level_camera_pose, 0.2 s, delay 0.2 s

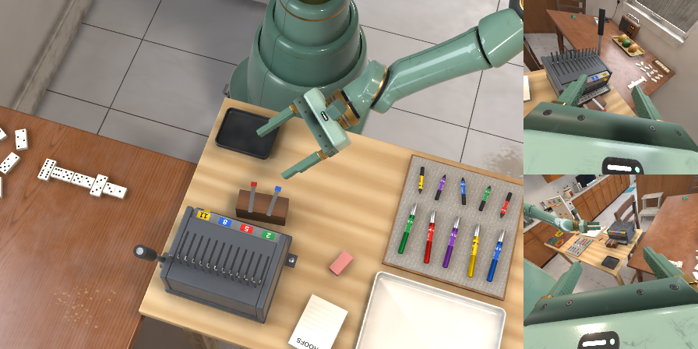R -257 978 984, 35 33 -88, -94 9 -34, 110. L 4 1139 560, -84 37 -40, -47 -11 88, 80. Camera 1361, -2 91 41, 100 2 0
R436745496535533412406509466110 L501785390416537460453489588080

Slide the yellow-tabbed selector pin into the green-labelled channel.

L490798391434548442430490571040
